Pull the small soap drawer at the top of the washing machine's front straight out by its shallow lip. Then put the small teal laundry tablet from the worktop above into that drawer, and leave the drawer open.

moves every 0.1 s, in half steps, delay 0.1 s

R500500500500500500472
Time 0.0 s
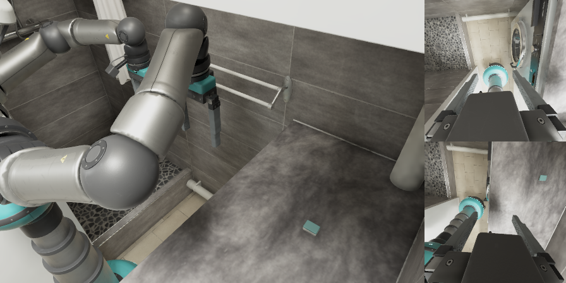C541 R483601372500600500574501433080e465562310 L441625434500600499574499432080e379573459

R504500500500502500500 L504502500499500497500
R510498498501506498500 L509502500498498495500
R519496496500514496500e504508502 L518506499494496489500
R531494494501522492500e507512503 L529510498492494483500
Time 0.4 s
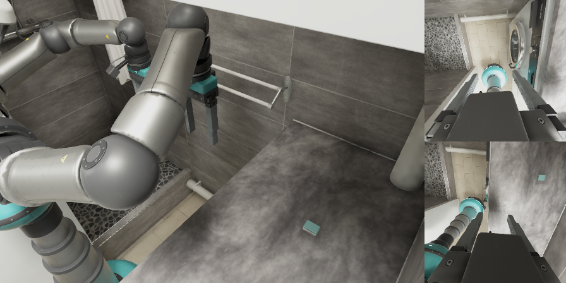C541 R485600371501600501570500429052e465562310 L443625434504600497575495434080e378574460

R543492491500528489500e508512506 L540516498488492477500
R551490490500534489500e506506507 L549518498486490472500
R553490489500536489500 L554518498483490469500
R554488487499536487500 L555518498484490467500
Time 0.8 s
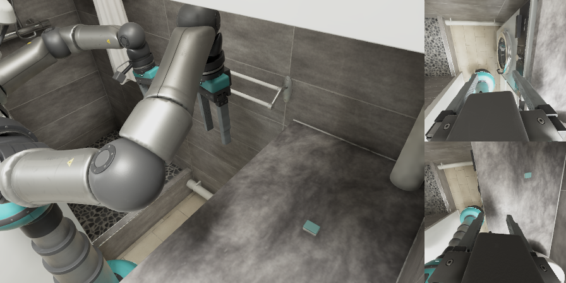C541 R493599369507600500554496416052e466564311 L452628433521597490576477439080e376578462

R554488487499536487500 L554520498484490467500
R554488487499538487500 L554518498483490469500
R554488487499538487500 L553516499483490469500
R555490485499536487500 L553514499486490468472
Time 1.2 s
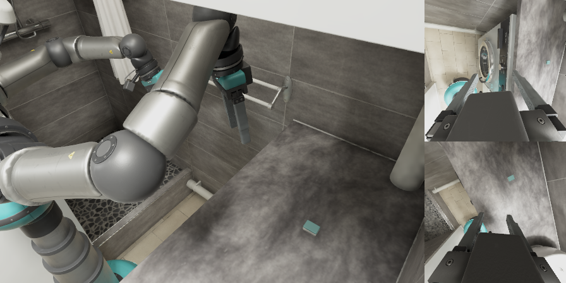C541 R507596366517598496525492403052e467562314 L465632432547586480571450451080e372589465

R555490485501536487500 L551514499486490468500
R554488487502536486500 L549512498483490469500
R554486487500536485500 L547512499483490469500
R552488486499536487500e500480524 L543510502484490467500
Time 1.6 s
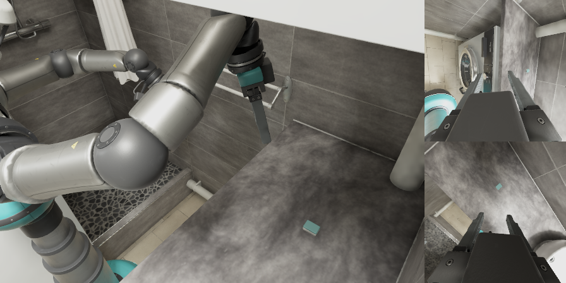C541 R518594363524597491497491400052e467560317 L476635432567570475560429463052e370599465

R552488486501536487500 L542510499484492467500
R552486486502536486500 L542510499486492468500
R553488484499538487500 L542508499486490468500
R555488485499538487500 L542508499484490467500
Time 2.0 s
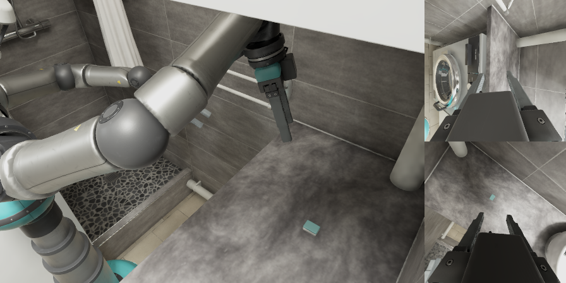C541 R529591360529594484469493405052e468556324 L485637432583549473543413476052e369610463

R554486487499536487500 L541508501484492467500
R552486486499536487500 L539508500486492468500
R548486486501534487500 L539506500484492467500
R542488488501530487500 L539508500484492467500
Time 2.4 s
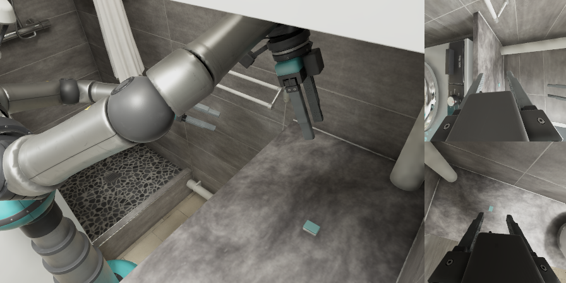C541 R541589357531592476444497417052e469555336 L493638432594524474522403489052e370620458

R533492490500522489500 L537506501485490469500
R522494495499514493500 L531504503488492473500
R511496496499508497500 L521502503491494481500
L514498504495496487500
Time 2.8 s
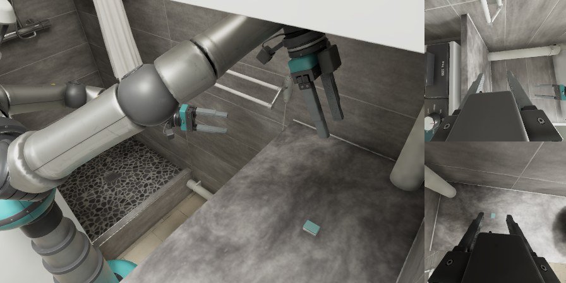C541 R545587356533590472435500424052e470556343 L499640433597505478504400498052e375619455

R500500500 L506500501497498492500
L503500499
hold
hold
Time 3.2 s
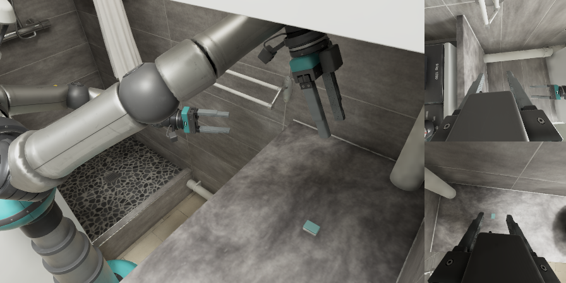C541 R546588356532590471434500425052e470556344 L501640433598500479500400500052e378620453

hold
R500502500 L500502500
R500510500e502514495 L500510500e498512499
R500518500e502524496 L500518500e498522499
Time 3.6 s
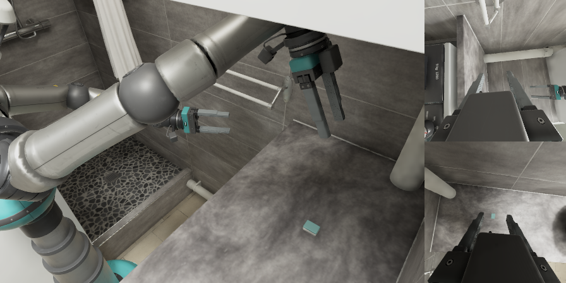C541 R546588356533590471434500425052e470557344 L501640433598500479500400500052e378621453

R501528498e500530500 L500528500e499530502
R500534500e498534499 L500534500e499534502
R500544500e501540494 L500544500e500540500
R500548500e500542489 L500548500e503540499
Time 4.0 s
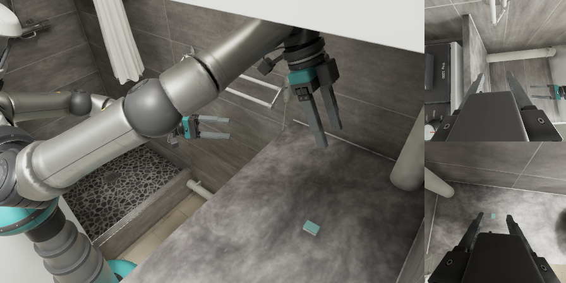C541 R546595356533590471434500425052e470562344 L501647433598500479500400500052e378626453

R500546500e501542492 L500548500e503540499
R500542500e500540496 L500542500e500538500
R500538500e500538500 L500538500e500538500
R500534500e499536502 L502534501e499538502
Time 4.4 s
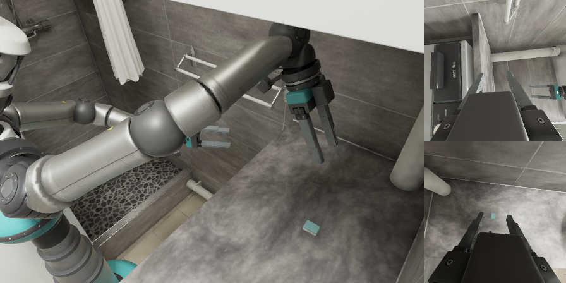C541 R546605356533590471434500425052e470571342 L501657433598500479500400500052e378634453

R500536500e498538499 L500536500e500538500
R500538500e499538497 L500538500e500538500
R500538500e498536499 L500538500e500538500
R500536500e498536499 L500538500e499538502
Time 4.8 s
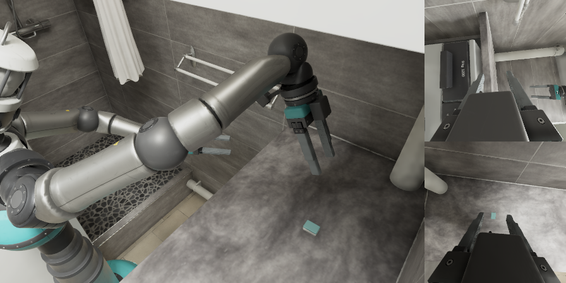C541 R546614356533590471434500425052e470581342 L501666433598500479500400500052e378644453

R499536502e500538500 L500538500e499538502
R500538500e500540500 L499538502e499538502
R500540500e500538500 L499538502e499538502
R500538500e498538499 L500538500e499538502
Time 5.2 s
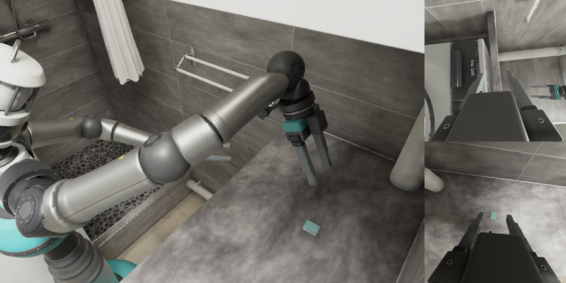C541 R546621356533590471434500425052e470588342 L501673433598500479500400500052e378651453

R500536500e500538500 L500538500e500538500
R500536500e500538500 L500538500e500538500
R500538500e498538499 L500536500e500538500
R500538500e498538499 L500536500e500538500
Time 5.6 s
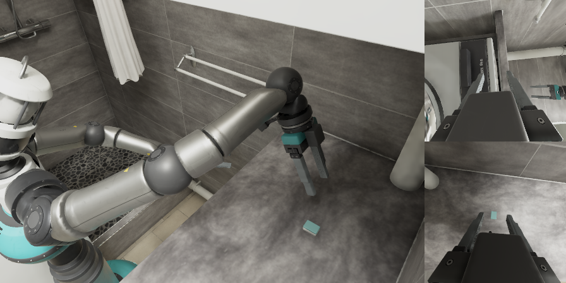C541 R546630356533590471434500425052e470598342 L501682433598500479500400500052e378661453

R500534500e500536500 L500536500e499536502
R500534500e499536502 L500536500e499536502
R500540500e498538499 L500538500e502538501
R500540500e499540497 L502540501e500540500
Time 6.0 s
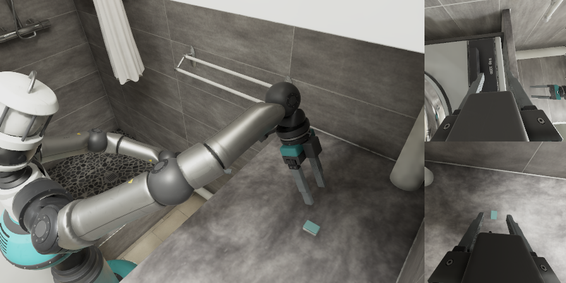C541 R546637356533590471434500425052e470604342 L501689433598500479500400500052e378667453

R500540500e501540498 L500540500e500540500
R500536500e499538502 L500536500e499538502
R500538500e500538500 L500538500e499538502
R500538500e498538499 L500538500e500538500
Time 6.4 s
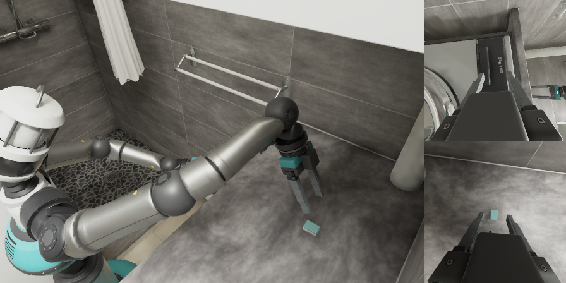C541 R546645356533590471434500425052e470612342 L501697433598500479500400500052e378675453

R500536500e500538500 L500536500e499538502
R500528500e498536505 L500530500e498538504
R500520500e498530510 L500522500e497532503
R500512500e497516507 L500510500e498518504
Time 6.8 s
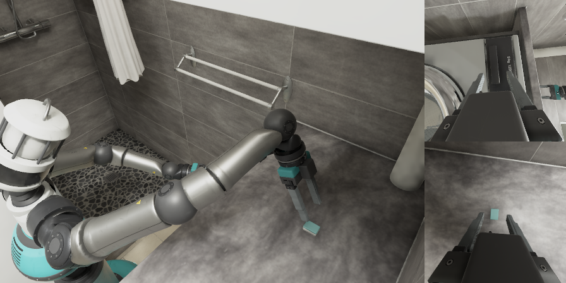C541 R546652356533590471434500425052e470622343 L501705433598500479500400500052e378685453

R500504500 L500502500e499504502
hold
hold
hold
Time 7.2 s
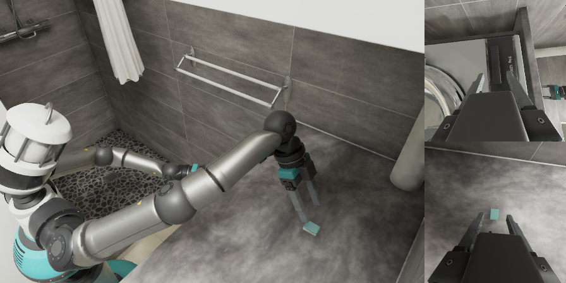C541 R546653356533590471434500425052e470622344 L501705433598500479500400500052e378686453

hold
L510500498500500500492
L519500496
L536498492
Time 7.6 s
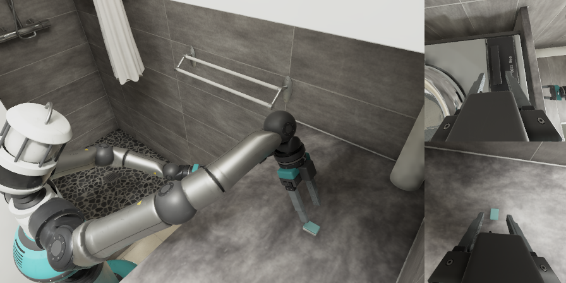C541 R546653356532590471434500425052e470622344 L503705432598500479500400500044e380685452

L551500490499500502500
L558500488
L552500490
L538498493500500500500
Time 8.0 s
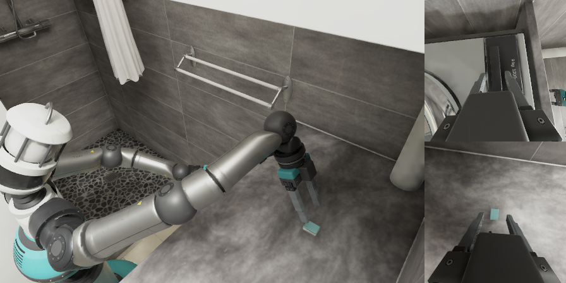C541 R546653356533590471434500425052e470622344 L514705430598500479500400500044e392680443

L521498496
L509500500
hold
hold
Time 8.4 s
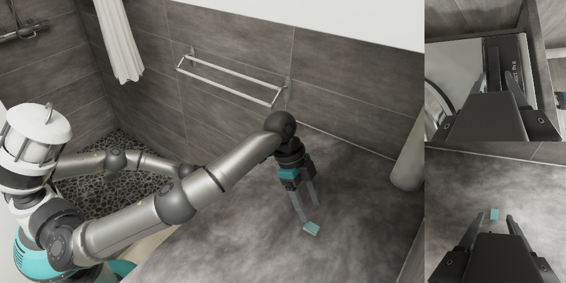C541 R546653356533590471434500425052e470622344 L517705429598500479500400500044e395679439

L500500500500500500460
L500500500500500500460
L500500500500500500462
hold
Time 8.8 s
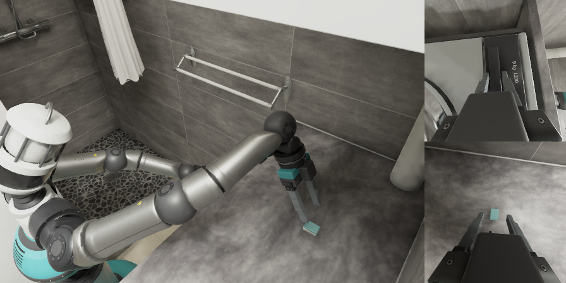C541 R546653356532590471434500425052e470622344 L517705429598500479500400500025e395679438

hold
hold
hold
hold
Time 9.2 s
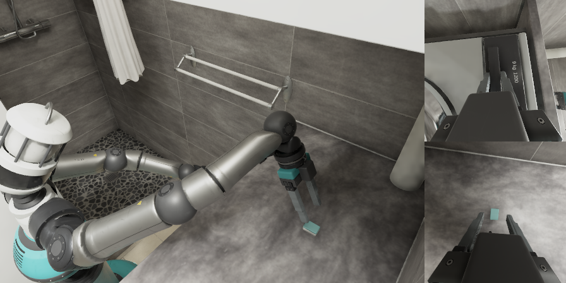C541 R546653356532590471434500425052e470622344 L517705429598500479500400500024e396679438

L498500504
L495500506
L487500514
L476500524
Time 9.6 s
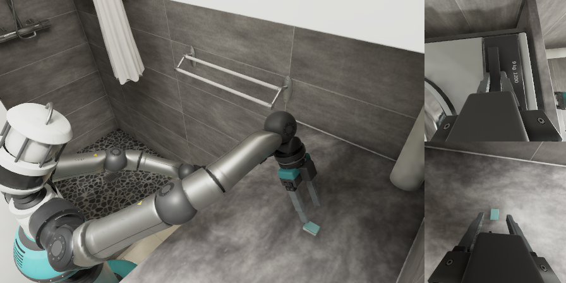C541 R546653356532590471434500425052e470622344 L516705429598500479500400500024e395679439

L461500538
L455500543
L444500552
L440500556
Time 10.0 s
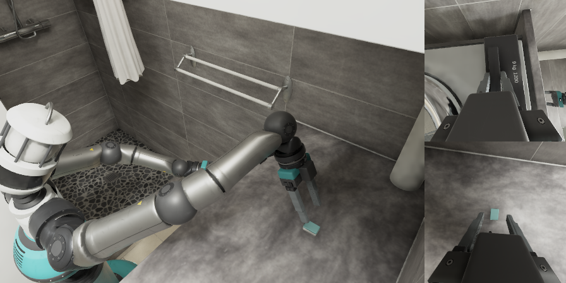C541 R546653356532590471434500425052e470622344 L506705439598500479500400501024e385678451

L439500558
L436500559
L436500561
L439500558
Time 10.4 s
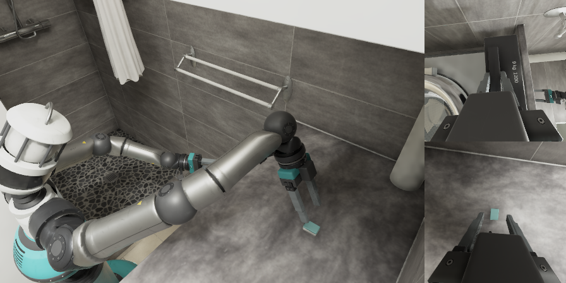C541 R546653356532590471434500425052e470622344 L493705451598500479500400501024e373676461

L446500553
L455500543
L468500532
L480500520
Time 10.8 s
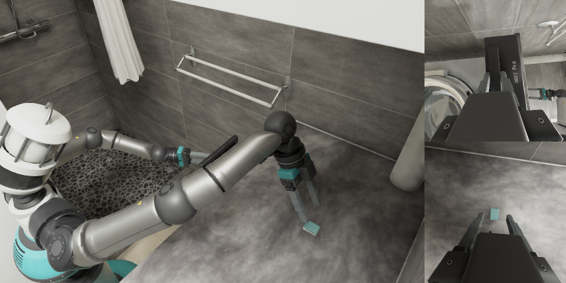C541 R546653356532590471434500425052e470622344 L484705459598500479500400501024e367673465

L491500511
hold
hold
hold
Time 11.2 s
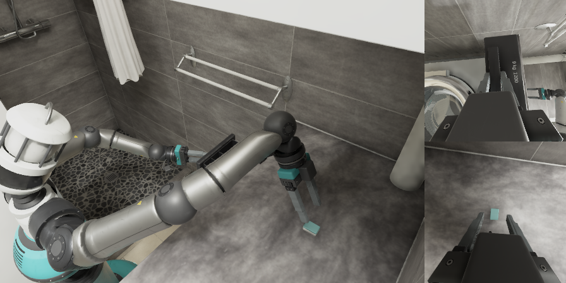C541 R546653356532590471434500425052e470622344 L482705460598500479500400501024e365673466

R502510501500500500497 L501500503500500500528
R503520499 L498500504
R503538497 L497500503
R504548495 L493500506
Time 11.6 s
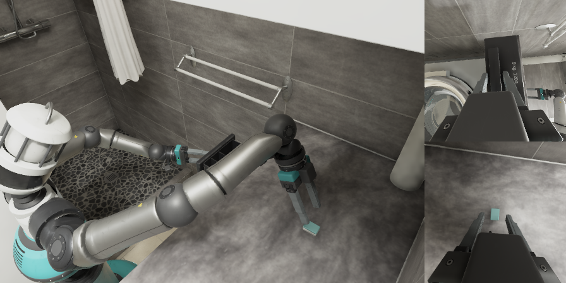C541 R546657356533590471434500425049e471624341 L482705461598500479500400501044e364672466

R506552496 L486500511
R506548496502498501500 L478500519
R504534495 L473502525
R503520497500500500473e505518489 L471502531
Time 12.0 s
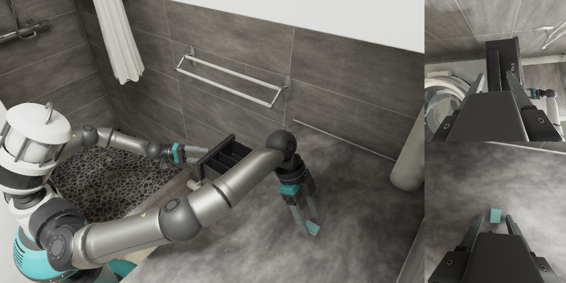C541 R547667355533590472435500424049e472627336 L478705465598500479500400500052e361671467

R502508501 L476502529
L483504523
L491504516
L497504512
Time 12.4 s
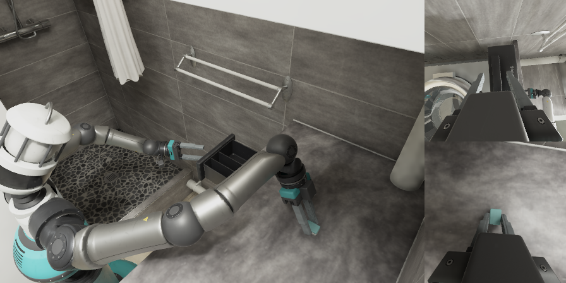C541 R547668354533590472434500425026e473629336 L474705470598500479500400501052e359670468

hold
L502502501
hold
hold
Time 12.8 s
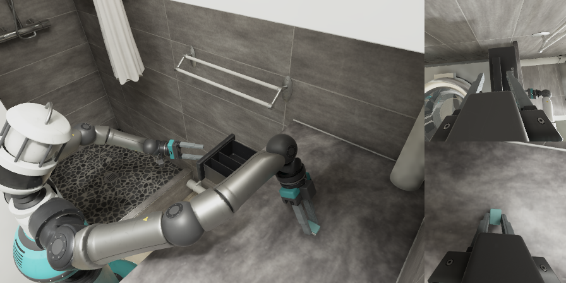C541 R547668355533590472434500425026e473629336 L474706471598500478500400500052e360671468

R498492504500498500500
R496482509500496500500
R493466521500492500500
R491454531500486500500
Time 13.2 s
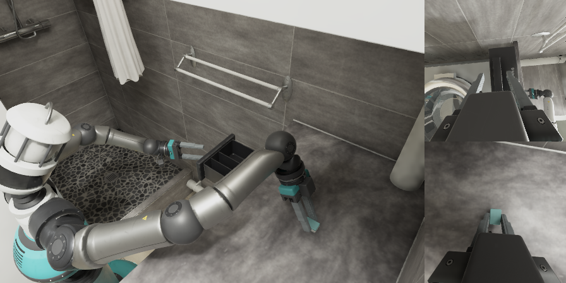C541 R547664357534590473437500422026e472627337 L474706471598500478500400500052e360671468

R483454547500480500500
R478466560500474500500
R475484576500468500500
R473498584500464500500
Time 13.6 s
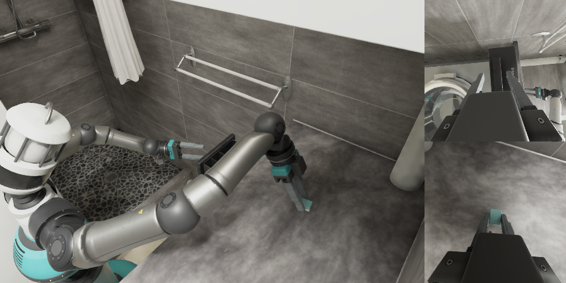C541 R542657369538590480453500412026e471624340 L474706471598500478500400501052e360671468

R471506590500462500500
R468510591500462500500
R468512591500462500500
R469512589499462502500
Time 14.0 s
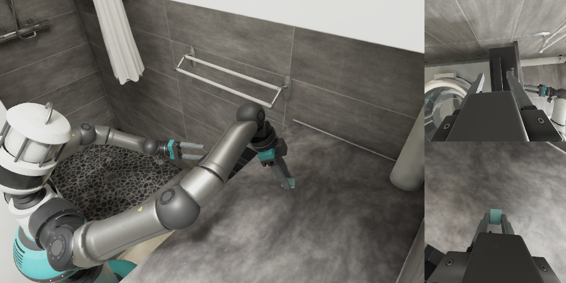C541 R537658386543590489476500403026e470623342 L474706471598500478500400500052e360671468

R468510591501462503500
R466510592502462501500
R467508590500462500500
R467508590500462500500e492496538
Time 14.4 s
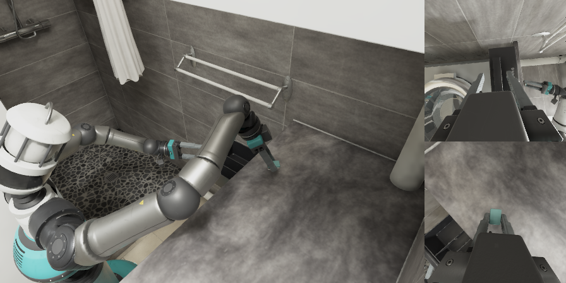C541 R529660408543590503507500400026e470624350 L474706471598500479500400500052e360671468

R468510591500462500500
R467508590500460500500
R467510590500460500500
R467510590500462500500
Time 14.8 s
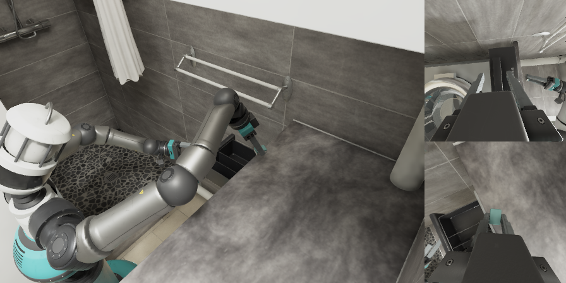C541 R522662427541590516536500407026e468624360 L474706471598500479500400500052e360671468

R468518587500464500500
R470528578500464500500
R474542567501466498500
R478554558502468501500
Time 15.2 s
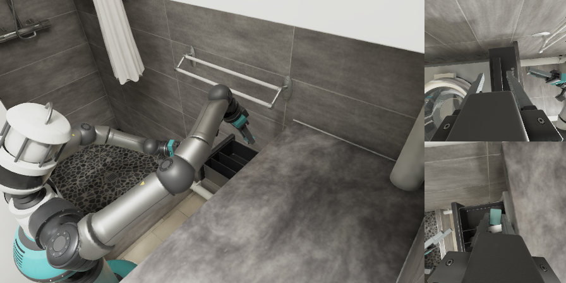C541 R515668444535590526559500419026e466628369 L474706471598500479500400500052e360671468

R482560547500472500500
R486558536500476500500
R489542526500482500500
R494526515500490500500
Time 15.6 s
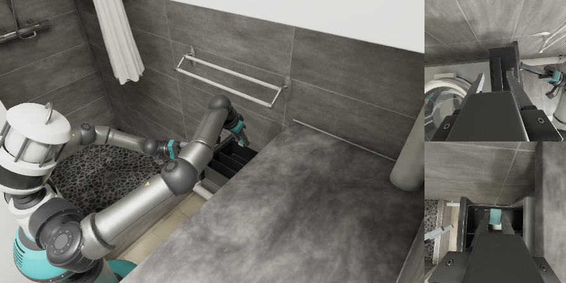C541 R512680453530590532573500431026e467634373 L474706471598500479500400500052e360671468

R497510507
hold
hold
R501500498
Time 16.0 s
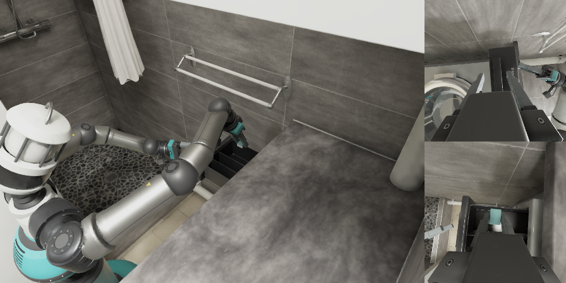C541 R511681454530590532574500432026e467635373 L474706471598500479500400500052e360671468

hold
hold
R500508500
R497518501
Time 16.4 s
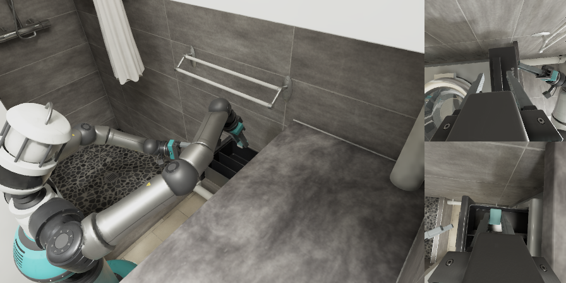C541 R511681454530590532574500432026e467635373 L474706471598500478500400500052e360671468

R497536501
R497550503
R497566503500498500500
R497574503
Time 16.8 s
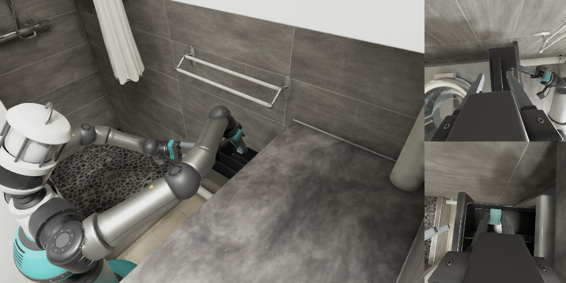C541 R511692454530590532574500433026e468640372 L474706471598500478500400501052e360671468

R499572502
R500562500502500501500
R500548500e503514499
R500534500
